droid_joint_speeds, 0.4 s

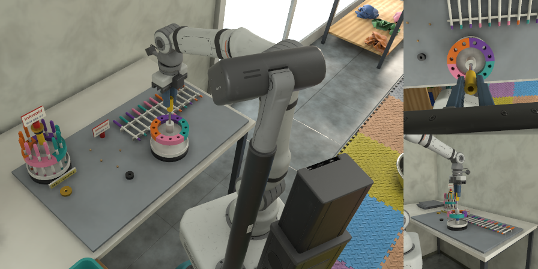R joints -21 -2 113 0 69 -4, 416 134 230, -1 0 -100, 42 -91 0, 19. Torso joints 341. Base. Camera -464 499 1033, 62 -35 -70, -43 -90 6

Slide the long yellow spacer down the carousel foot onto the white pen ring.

[0.00, 0.10, 0.24, 0.01, -0.36, -0.01, 0.86, 0.000, 0.000, 0.000, 0.000]
